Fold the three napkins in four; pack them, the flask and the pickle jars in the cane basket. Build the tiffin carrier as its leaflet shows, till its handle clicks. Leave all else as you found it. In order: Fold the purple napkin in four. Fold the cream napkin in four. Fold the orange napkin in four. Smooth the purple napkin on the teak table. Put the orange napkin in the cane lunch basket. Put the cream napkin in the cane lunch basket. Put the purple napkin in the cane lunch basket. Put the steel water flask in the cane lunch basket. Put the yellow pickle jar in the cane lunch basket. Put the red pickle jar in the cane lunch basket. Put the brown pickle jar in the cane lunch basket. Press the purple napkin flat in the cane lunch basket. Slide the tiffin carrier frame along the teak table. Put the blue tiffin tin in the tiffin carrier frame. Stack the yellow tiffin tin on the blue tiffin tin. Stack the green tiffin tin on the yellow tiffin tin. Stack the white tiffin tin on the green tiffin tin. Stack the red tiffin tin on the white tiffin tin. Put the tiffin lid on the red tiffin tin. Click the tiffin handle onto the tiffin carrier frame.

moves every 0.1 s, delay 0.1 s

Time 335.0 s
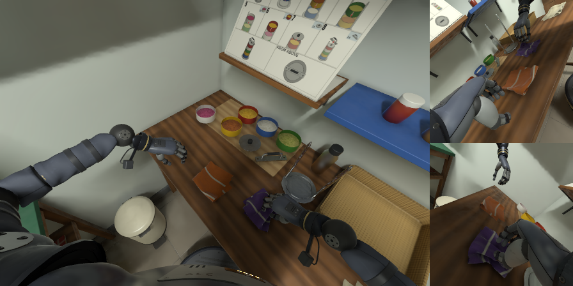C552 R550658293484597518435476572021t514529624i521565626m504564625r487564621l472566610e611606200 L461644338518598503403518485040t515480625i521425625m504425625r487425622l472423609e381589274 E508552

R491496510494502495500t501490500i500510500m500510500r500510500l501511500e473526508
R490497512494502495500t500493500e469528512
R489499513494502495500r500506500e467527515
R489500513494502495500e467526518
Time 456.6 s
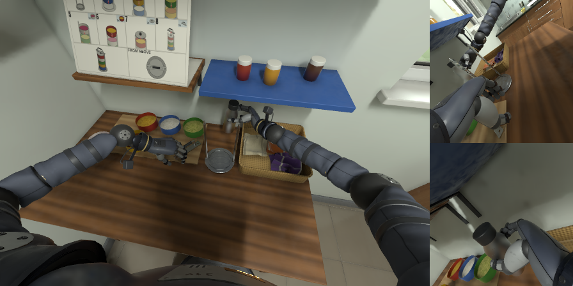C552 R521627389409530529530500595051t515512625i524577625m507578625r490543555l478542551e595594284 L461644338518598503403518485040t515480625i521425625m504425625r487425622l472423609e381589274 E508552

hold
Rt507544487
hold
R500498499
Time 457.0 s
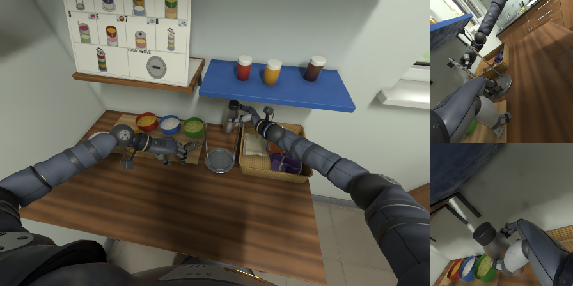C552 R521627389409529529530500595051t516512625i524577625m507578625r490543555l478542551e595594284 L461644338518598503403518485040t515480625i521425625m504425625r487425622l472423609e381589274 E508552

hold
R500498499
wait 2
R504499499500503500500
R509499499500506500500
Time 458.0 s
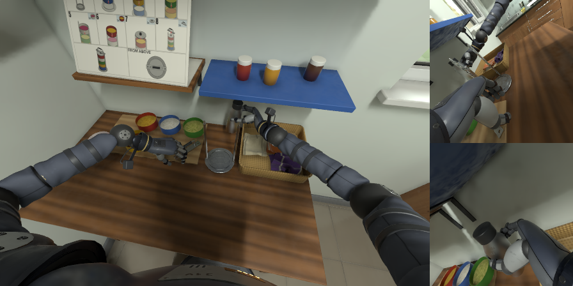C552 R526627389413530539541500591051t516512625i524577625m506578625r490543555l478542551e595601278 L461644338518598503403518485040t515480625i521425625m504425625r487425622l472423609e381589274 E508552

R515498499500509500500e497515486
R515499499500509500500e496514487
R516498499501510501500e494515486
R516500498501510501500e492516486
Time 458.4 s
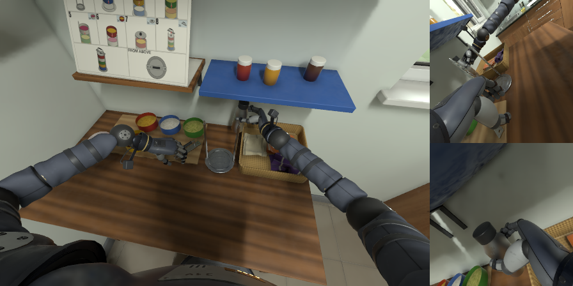C552 R533627389419530550553500585051t516512625i524577625m506578625r490543555l478542551e594607272 L461644338518598503403518485040t515480625i521425625m504425625r487425622l472423609e381589274 E508552

R516498499500510500500t504544486e491515487
R516499499500510500500e489514488
R517499499500511500500e488513488
R517499499500511500500e487513489
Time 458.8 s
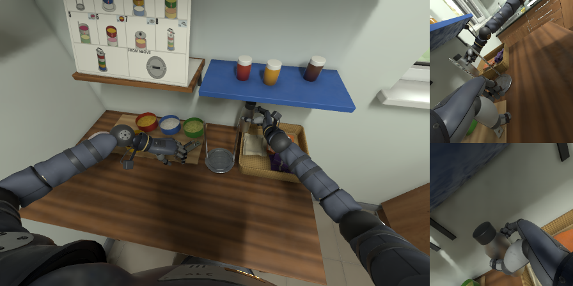C552 R541627389428530562565500576051t516512625i524577625m506578625r490543555l478542551e589614266 L461644338518598503403518485040t515480625i521425625m504425625r487425622l472423609e381589274 E508552

R515499500500511500500e485512492
R513501502500511500500e483511495
R510502504500511500500e480509498
R507504505499510499500
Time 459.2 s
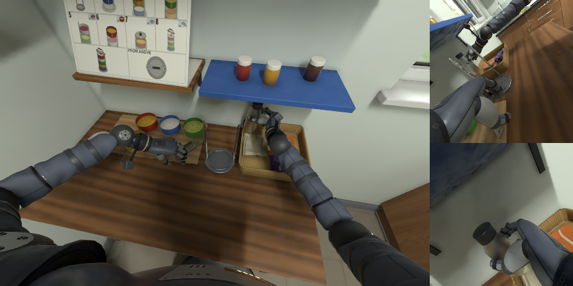C552 R548627390439530573577500564051t515512625i524577625m506578625r490543555l478542551e582618264 L461644338518598503403518485040t515480625i521425625m504425625r487425622l472423609e381589274 E508552

R505504506499510499500
R505505506499510499500
R505505506499510499500
R505506506499510499500
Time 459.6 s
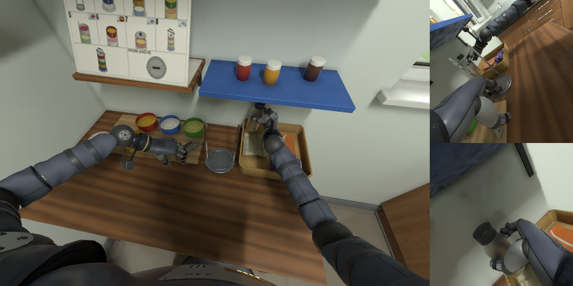C552 R551630394451532581586500551051t515512625i524577625m506578625r490543555l478542551e573620265 L461644338518598503403518485040t515480625i521425625m504425625r487425622l472423609e381589274 E508552

R504509506499509500500
R502512506498509500500
R501512506498508499500
R501512506499507499500
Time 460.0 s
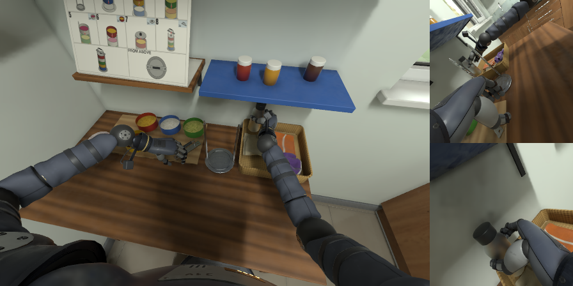C552 R553635397463535586592500539051t515512625i524577625m506578625r490543555l478542551e563620268 L461644338517598503403518485040t515480625i521425625m504425625r487425622l472423609e381589274 E508552

R501513504499506499500
R501513502500504500500
R500508501
hold
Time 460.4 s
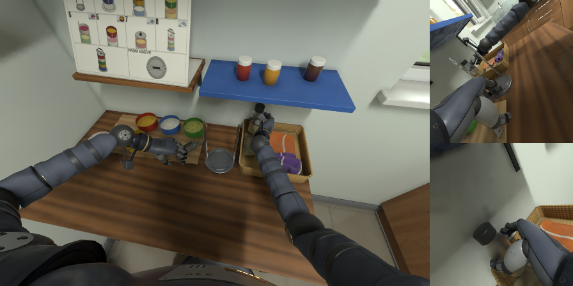C552 R554641399470536588595500532051t515512625i524577625m506578625r490543555l478542551e559619270 L461644338518598503403518485040t515480625i521425625m504425625r487425622l472423609e381589274 E508552

hold
hold
hold
R500500499
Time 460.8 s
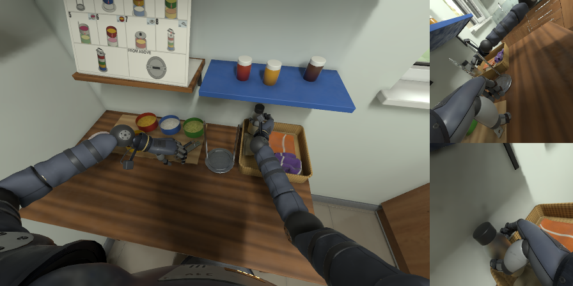C552 R554641399470535588595500533051t515512625i524577625m506578625r490543555l478542551e559619270 L461644338518598503403518485040t515480625i521425625m504425625r487425622l472423609e381589274 E508552

R500502499
R500503499
R500503500
R500502500
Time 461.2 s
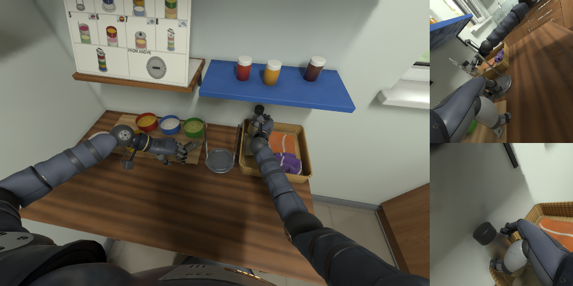C552 R554643399470536588595500533051t515512625i524577625m506578625r490543555l478542551e559619270 L461644338518598503403518485040t515480625i521425625m504425625r487425622l472423609e381589274 E508552

R500502499499500500500
R500502499e505499502
R500502499e507498503
R501502500e506498503
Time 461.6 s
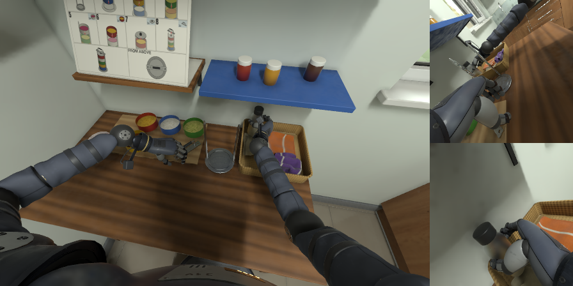C552 R554645399470536588595500532051t515512625i524577625m506578625r490543555l478542551e560618271 L461644338518598503403518485040t515480625i521425625m504425625r487425622l472423609e381589274 E508552

R501503500e505499502
R500502499e503499502
R499502499e501499501
R500501499
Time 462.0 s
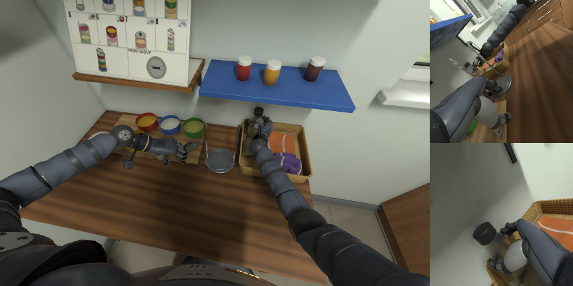C552 R554646399470536588595500532051t516512625i524577625m506578625r490543555l478542551e561618272 L461644338518598503403518485040t515480625i521425625m504425625r487425622l472423609e381589274 E508552

hold
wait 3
Rt502523496i498488498m500488497
Rt499500500i500499500m500499500
Rt500499500i500502500m500501500
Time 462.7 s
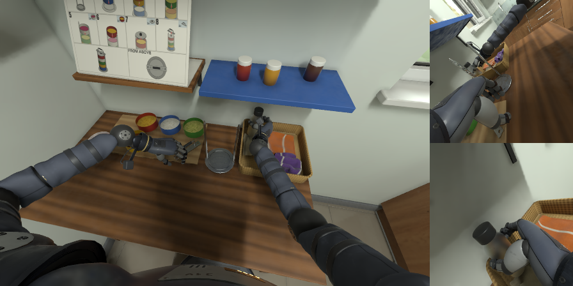C552 R554646399470536588595500532052t516511624i524578625m507578625r490543555l478542551e561618272 L461644338518598503403518485040t515480625i521425625m504425625r487425622l472423609e381589274 E508552

Rt500498500i500503500m500503500
R500501500t500498500i500504500m500504500
hold
Rt500494500i500507500m500507500r500498504l500499504
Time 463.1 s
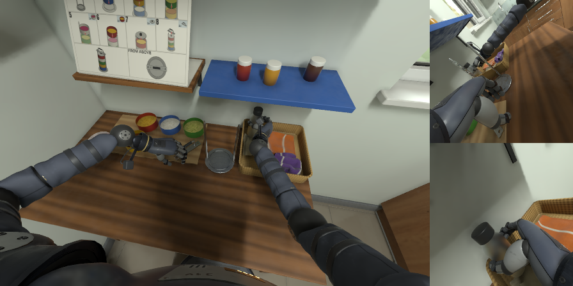C552 R554647399470536588595500532059t516508625i524582626m507582625r490543555l478542551e561618272 L461644338518598503403518485040t515480625i521425625m504425625r487425622l472423609e381589274 E508552

Rt500497500i500505500m500504500r500499503l500499503
Rt499499500i500503500r500498507l501498506
Rt499502500r500499504l500499503
Rt499496500i500506500m500506500
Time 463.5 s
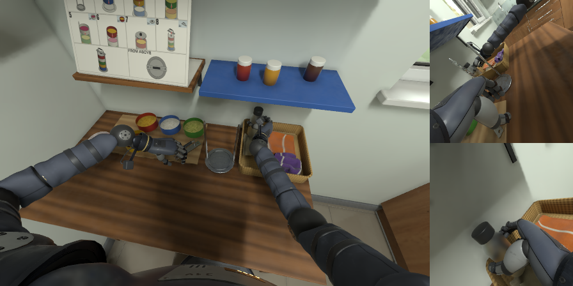C552 R554647399470536588595500533066t515506625i524586626m507586625r490541562l479540556e561618272 L461644338518598503403518485040t515480625i521425625m504425625r487425622l472423609e381589274 E508552

Rr500500502l500500502
Rr500500502
hold
Rt500497500i500503500m500504500r500500502l501500502
Rr500500502
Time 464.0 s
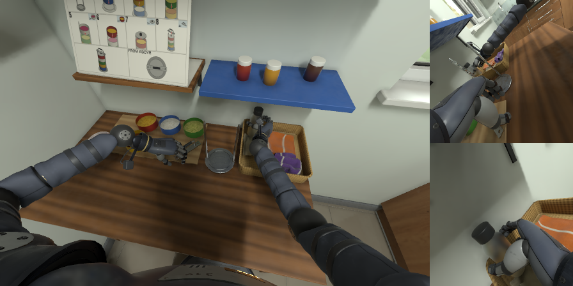C552 R554647399470536588595500533076t515501625i524592626m507592625r490540564l478539558e561618272 L461644338518598503403518485040t515480625i521425625m504425625r487425622l472423609e381589274 E508552

hold
hold
R501497495
R504494486
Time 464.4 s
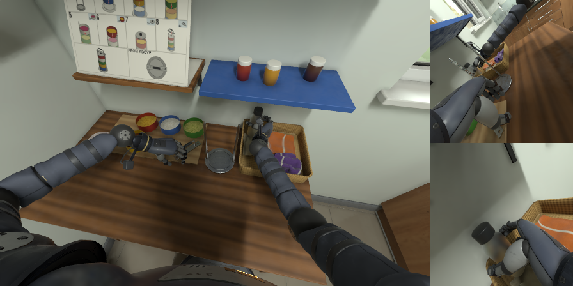C552 R554647399470536588595500533082t515499625i524595626m507596625r490540566l479539559e561618272 L461644338518598503403518485040t515480625i521425625m504425625r487425622l472423609e381589274 E508552

R508492479
R510490476
R509489476500499499500
R508490477499498498500
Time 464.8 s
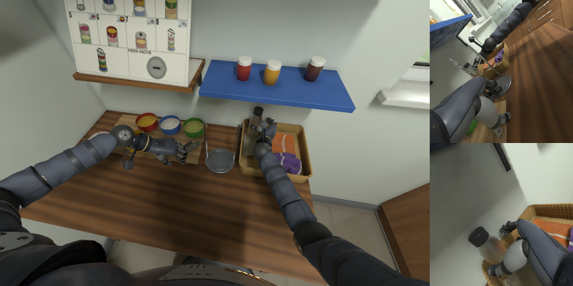C552 R557643390470537588595500533082t515499625i524595626m507596625r490540566l479539559e567624261 L461644338518598503403518485040t515480625i521425625m504425625r487425622l472423609e381589274 E508552

R506489479497496497500e526504483
R504489481495494495500e534499488
R504490481493492494500e534496490
R504490481492491493500
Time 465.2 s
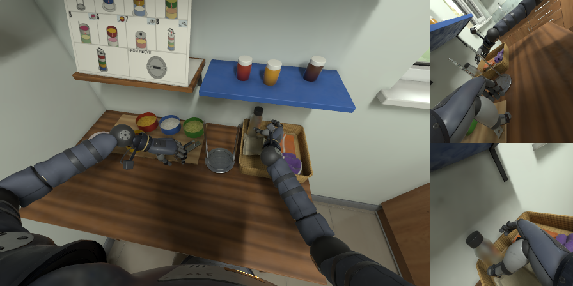C552 R559638381466543583592497539082t515499625i524595626m507596625r490540566l479539559e579624254 L461644338518598503403518485040t515480625i521425625m504425625r487425622l472423609e381589274 E508552

R503488481493490493500
R503488480493490493500
R503488480492490493500
R504487480492491493500
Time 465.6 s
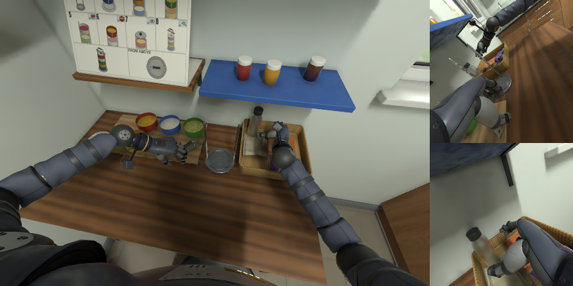C552 R560634371460556572585492552082t515499625i524595626m507596625r490540566l479539559e593620250 L461644338518598503403518485040t515480625i521425625m504425625r487425622l472423609e381589274 E508552

R502488480493491491500t500502500i500499500m499498500
R499490481495491490500t501511501i499495501m499494500r500500498l500500499e525485496
R498490483497491489500t500504500i499499500m500497500r499500500l500499500
R497489483498491488500t501517500i499492500m500491499r500500498l500500498
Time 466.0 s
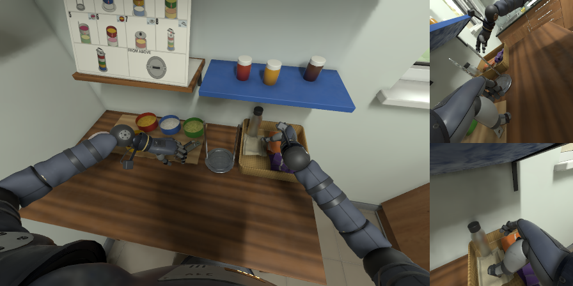C552 R561629362460568561576486564073t515504625i524592626m506592625r490540565l479539559e603614248 L461644338518598503403518485040t515480625i521425625m504425625r487425622l472423609e381589274 E508552

R497490483498491489500t500498499i500502499m500499500r500500501l500500501
R497490483498492489500t500495499i501500499m500501500r500500501
R497490483498492489500t499492499m500503500
R497490484498492489500i500499500m500501500
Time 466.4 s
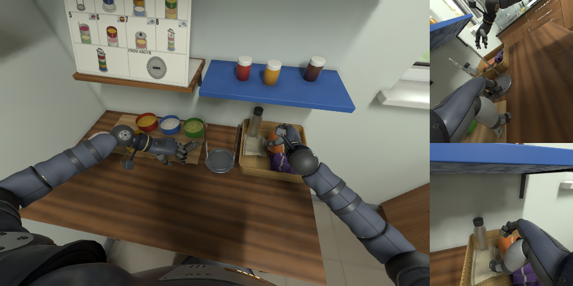C552 R559625355465576554563476574071t515505624i524592625m506590625r490540566l479539560e610609247 L461644338518598503403518485040t515480625i521425625m504425625r487425622l472423609e381589274 E508552

R497491484497492490500i500498500m500499500
R497491484497492490500
R497491485498493490500t500501500i500498500m500498500
R497492486498493491500m500499500
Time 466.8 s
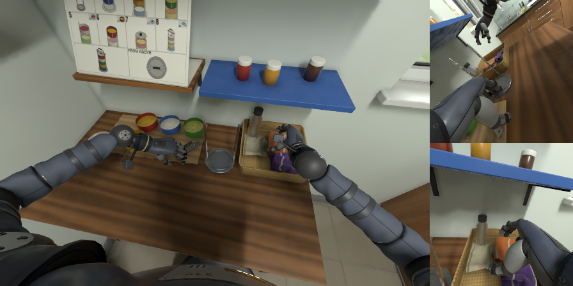C552 R558622347472583548550470581071t515503624i524590625m506590625r490540566l479539560e615605246 L461644338518598503403518485040t515480625i521425625m504425625r487425622l472423609e381589274 E508552

R497493487498493492500t500502500i500498500m500498500e511488501
R498493488498494492500i500499500
R498493488499495492500t500504500i500498500
R498494489499495493500t500501500i500499500
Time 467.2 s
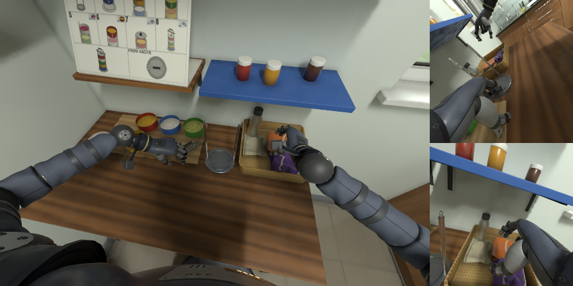C552 R558618342479588543538467586068t515505624i524588625m506588625r490540566l479539560e619601246 L461644338518598503403518485040t515480625i521425625m504425625r487425622l472423609e381589274 E508552

R498496492499496495500
hold
hold
hold
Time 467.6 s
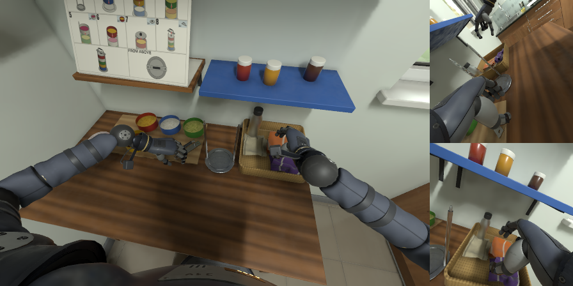C552 R557617339482589541532465588066t515506624i524587625m506588625r490540566l479539560e620599246 L461644338518598503403518485040t515480625i521425625m504425625r487425622l472423609e381589274 E508552

R500499500
R500498499500499500500
R498492498500498498500
R497485497500497495500
R495482495501496494500
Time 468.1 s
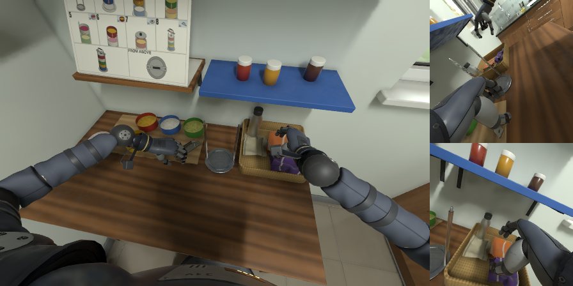C552 R557615338483590541530465589066t515506624i524587625m506588625r490540566l479539560e620598248 L461644338518598503403518485040t515480625i521425625m504425625r487425622l472423609e381589274 E508552

R495480494501496494500
R495480493501496493500
R494478493502495492500
R494477492502495492500e502491512
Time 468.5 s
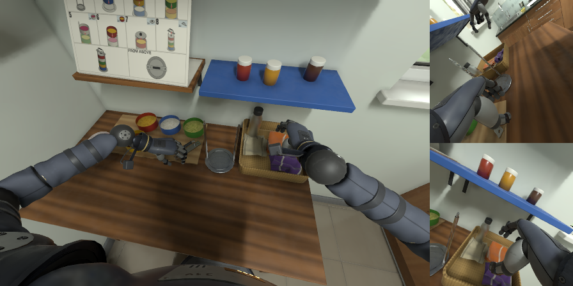C552 R555606336490590542520460590066t515506624i524587625m506588625r490540566l479539560e621596252 L461644338518598503403518485040t515480625i521425625m504425625r487425622l472423609e381589274 E508552

R494477493501495492500e501490514
R493475495501495493500e499490517
R492473498501495495500e497490519
R493471502500496497500e496489522
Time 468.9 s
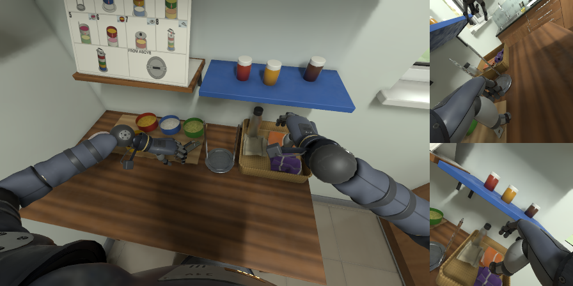C552 R552595333497590544509457590067t515506624i524587625m506588625r490540566l479539560e620591259 L461644338518598503403518485040t515480625i521425625m504425625r487425622l472423609e381589274 E508552

R493469505499496498500
R493469506499496498500
R493468506500496497500
R493468505499496497500
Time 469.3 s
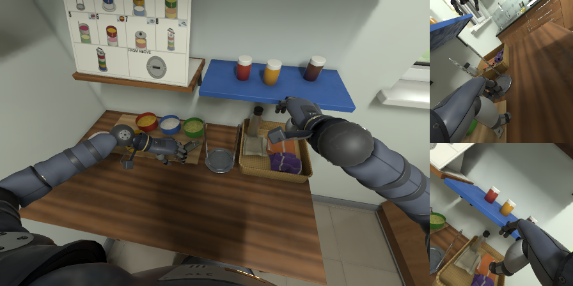C552 R549582335498590543502457590067t515506624i524587625m506588625r490540566l479539560e617585269 L461644338518598503403518485040t515480625i521425625m504425625r487425622l472423609e381589274 E508552

R493468506499496498500
R494470513497497499500
R497474520494498499500
R498476524493499500500
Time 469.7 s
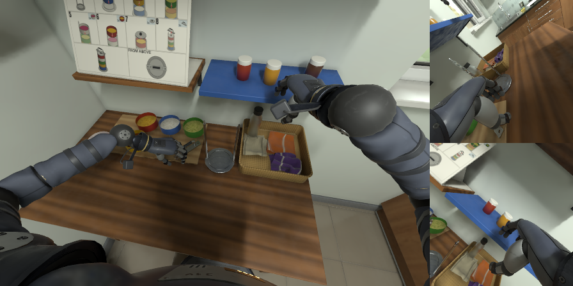C552 R546569340498592539496461592067t515506624i524587625m506588625r490540566l479539560e613578281 L461644338518598503403518485040t515480625i521425625m504425625r487425622l472423609e381589275 E508552

R498477525493499500500
R498477524493499500500
R499477524493499499500
R499481525493499499500
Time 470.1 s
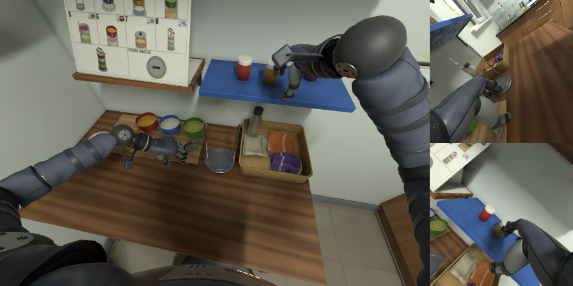C552 R546559350498596528494472596067t515506624i524587625m506588625r490540566l479539560e606568290 L461644338517598503403518485040t515480625i521425625m504425625r487425622l472423609e381589274 E508552

R499486526493499500500
R501493527493499500500
R502498528493500499500
R502501528493500499500
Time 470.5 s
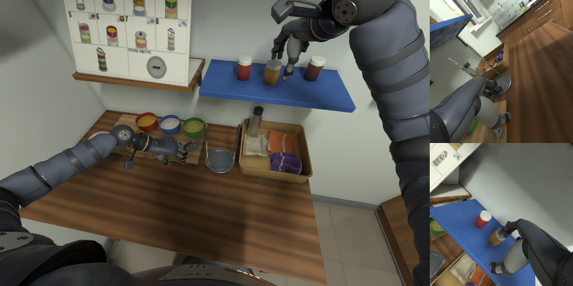C552 R546554361499599517492483598067t515506624i524587625m506588625r490540566l479539560e599562296 L461644338518598503403518485040t515480625i521425625m504425625r487425622l472423609e381589274 E508552

R502501527493500500500
R502500525493500500500
R502500524494500499500
R501500522495500499500
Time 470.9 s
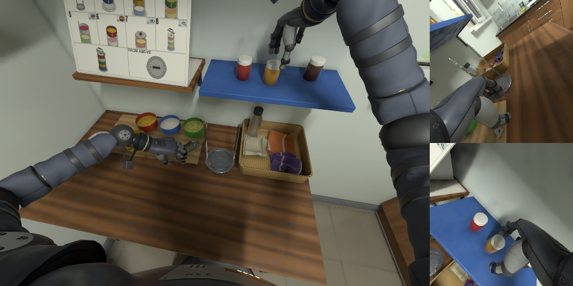C552 R547554372499600505492495600067t515506624i524587625m506588625r490540566l479539560e592556301 L461644338518598503403518485040t515480625i521425625m504425625r487425622l472423609e381589274 E508552

R501500518495501499500
R501500511
R500500503500500500500
hold
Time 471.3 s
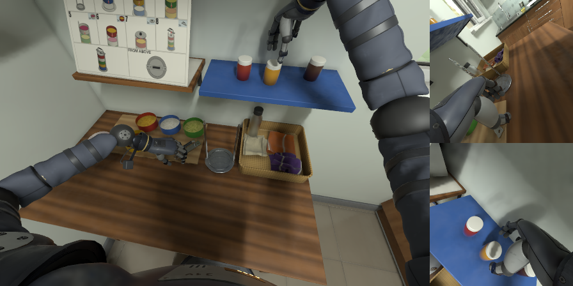C552 R547554378500600499493501600067t515506624i524587625m506588625r490540566l479539560e588553302 L461644338518598503403518485040t515480625i521425625m504425625r487425622l472423609e381589274 E508552

R501500499
hold
hold
R500500501
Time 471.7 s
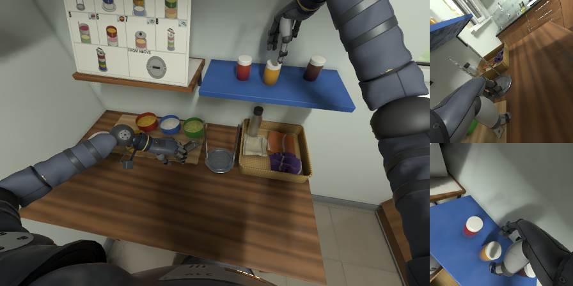C552 R547554378500600500492500600067t515506624i524587625m506588625r490540566l479539560e588553303 L461644338518598503403518485040t515480625i521425625m504425625r487425622l472423609e381589274 E508552

hold
hold
hold
R501503500e503499499
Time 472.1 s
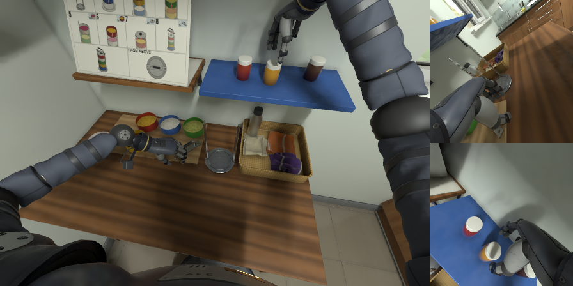C552 R547554379500600500492500600067t515506624i524587625m506588625r490540566l479539560e588553303 L461644338518598503403518485040t515480625i521425625m504425625r487425622l472423609e381589274 E508552

R501506501
R501509501
R500510501t500501500m500499500
R500510501
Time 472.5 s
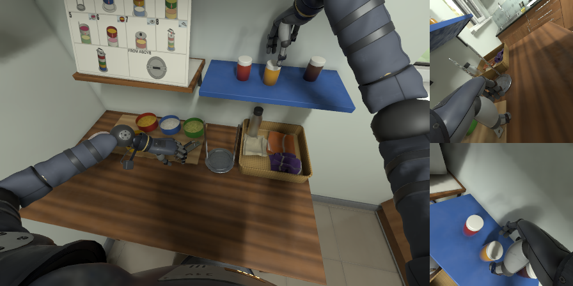C552 R547558379500600500492500600066t515506624i524587625m506588625r490540566l479539560e590555302 L461644338518598503403518485040t515480625i521425625m504425625r487425622l472423609e381589274 E508552

R501511500t500502500i500499500
R501511500t500501500m500499500
R500510500t500502500
R499508500t500501500i500499500m500498500
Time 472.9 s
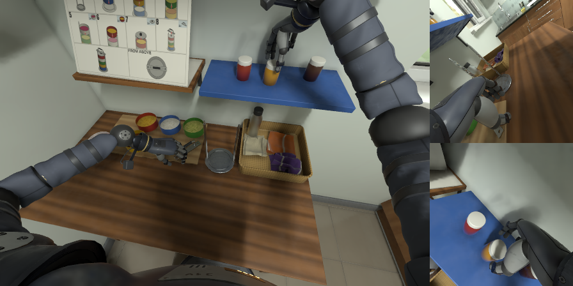C552 R547563379500600500493500600064t515508624i524586625m506587625r490540566l479539560e590558301 L461644338518598503403518485040t515480625i521425625m504425625r487425622l472423609e381589274 E508552

R500507499
R500504499m500499500
hold
R500500500
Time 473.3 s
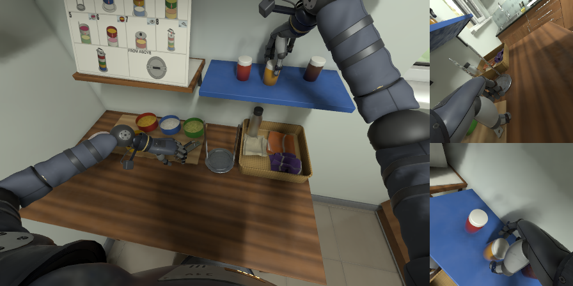C552 R547565379500600500492500600062t515508624i524586625m506585625r490540566l479539560e591559301 L461644338518598503403518485040t515480625i521425625m504425625r487425622l472423609e381589274 E508552

Rt500506500i500494500m500495500
hold
Rm500495500
Rt500504500i500495500m500495500
Rt500504500i500495500m500495500
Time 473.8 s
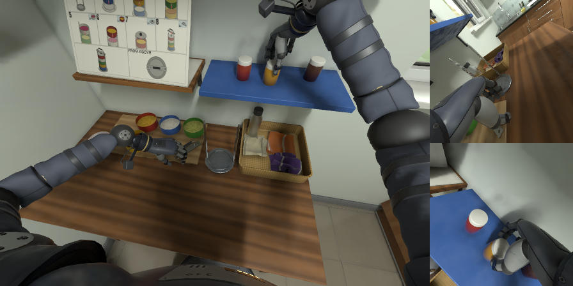C552 R547565379500600500492500600051t515514624i524579625m506580625r490540566l479539560e591559301 L461644338518598503403518485040t515480625i521425625m504425625r487425622l472423609e381589274 E508552

Rt500504500i500495500m500495500
Rt500499500i500495500m500495500
Ri500495500m500495500
Ri500495500m500495500
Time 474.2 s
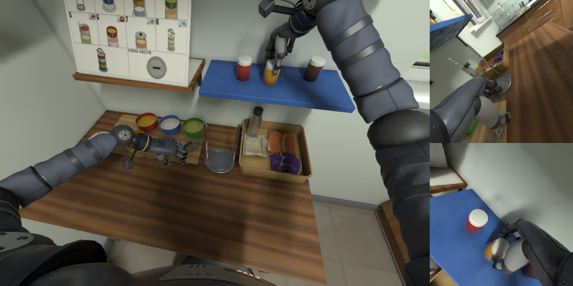C552 R547565379500600500492500600044t515515624i524573625m506574625r490540566l479539560e591559301 L461644338518598503403518485040t515480625i521425625m504425625r487425622l472423609e381589274 E508552

Ri500496500m500501500
Ri500496500
Ri500495500m500502500
Rt500507499i500498499m500496499l500500499
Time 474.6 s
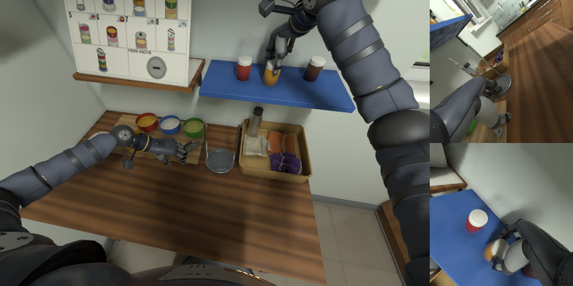C552 R547565379500600500492500600044t515513624i524569626m506574625r490540566l479539560e591559301 L461644338518598503403518485040t515480625i521425625m504425625r487425622l472423609e381589274 E508552

Rt501518498i499494499m500490498r500500498l500500497
Rt502527495i498491497m500487496r500500497l501500497
Rt502527495i498488497m500488497
Rt501519496i499489497m500490497r500500497l501501497
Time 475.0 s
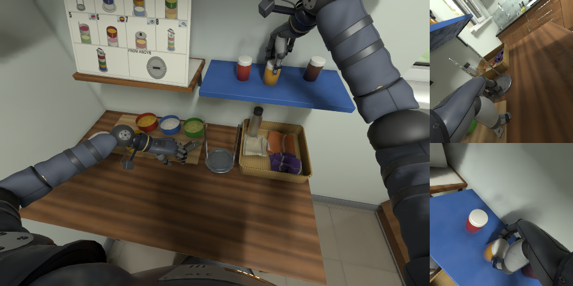C552 R547565379500600500492500600038t515517624i523569625m506571625r490540563l479539557e591559301 L461644338518598503403518485040t515480625i521425625m504425625r487425622l472423609e381589274 E508552

Rt501518497i499490498r500500497
hold
Rt501519497r500500497l500500498
hold
hold
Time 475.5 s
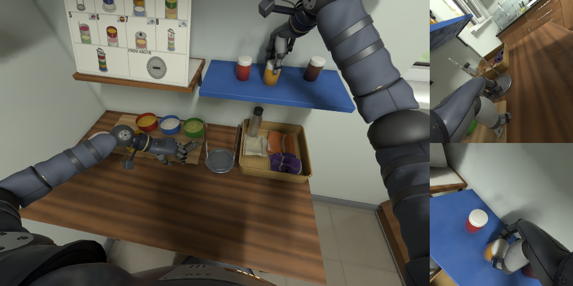C552 R547565379500600500492500600038t515516624i524568625m506571625r490540559l479540553e591559301 L461644338518598503403518485040t515480625i521425625m504425625r487425622l472423609e381589274 E508552

Rr500501498l500501498
hold
hold
Rr500501498l500501499
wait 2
R500494498t502520496r499502499
R499489495500501500500
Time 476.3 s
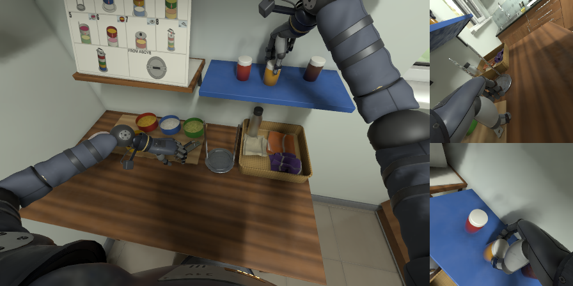C552 R547564379500600500493500600038t515516624i524568625m506571625r490542556l478542551e591559301 L461644338518598503403518485040t515480625i521425625m504425625r487425622l472423609e381589274 E508552

R499488491501501501500t502521496
R499491487t502519496
R500495484501500500500t502522496i499489497m500489497
R500497482502500500500t502525495i499488497m499488497
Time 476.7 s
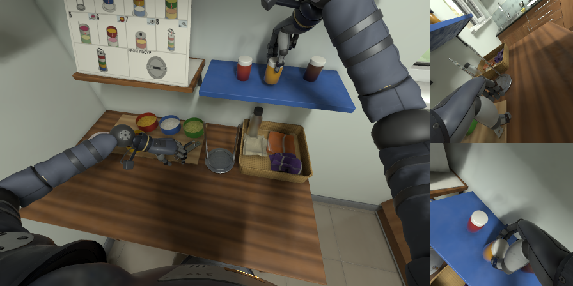C552 R547561374500600501493499600038t515516624i524569625m506571625r490543556l478542551e593559300 L461644338518598503403518485040t515480625i521425625m504425625r487425622l472423609e381589274 E508552

R499498480502500500500t502527494i498487496m499487496
R499498479502500500500
R499498478502500500500
R500498478502499500500m500487495
